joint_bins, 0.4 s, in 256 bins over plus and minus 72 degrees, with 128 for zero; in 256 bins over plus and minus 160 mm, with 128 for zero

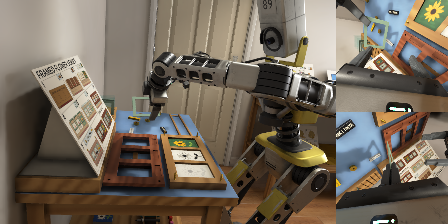R joints 116 78 -114 126 -96 42 -112, 461 -221 153, 60 44 -67, 6 81 59, 2. L joints 102 13 -99 67 -47 60 -139, 522 -80 168, -4 -65 -76, 4 76 -65, 98. Torso joints 287. Base. Camera 783 739 403, -36 -89 -28, -93 34 10

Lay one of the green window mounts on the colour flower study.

133 128 119 133 127 113 136 0 121 112 131 111 129 123 126 227 127 128 128 128
